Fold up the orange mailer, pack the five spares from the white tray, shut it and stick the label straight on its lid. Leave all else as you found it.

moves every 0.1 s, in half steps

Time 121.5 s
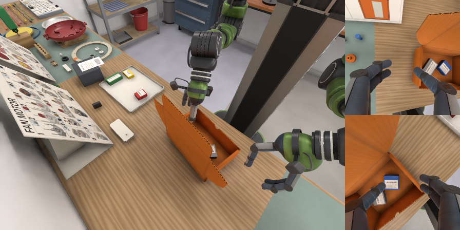C554 R514617343483599500500500600072t500455645i512544647m488545647e564583433 L560609284459590485441486579046t500532645i512469647m488468647e637583349

R426494634500470502500
R417500630502470502500
R405504622502470502500
R398504615502470500500
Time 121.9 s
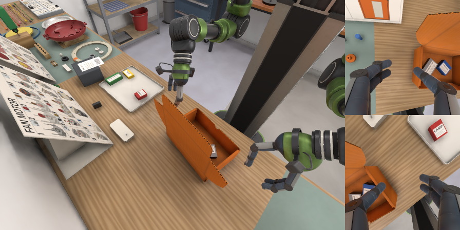C554 R502617363483599497484500599072t500455645i512544647m488545647e570583438 L560609284459590485441486579046t500532645i512469647m488468647e637583349

R389504608500470500500
R384504605500470500500
R379504602500470502500
R377504598500470502500
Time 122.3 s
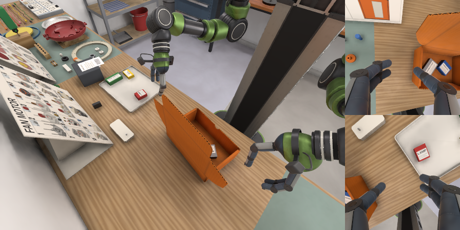C554 R484618378484598494469501595072t500455645i512544647m488545647e566583433 L560609284459590485441486579046t500532645i512469647m488468647e637583349

R374504597502470502500
R372504595502470500500
R372502593502472500500
R369502589502472502500
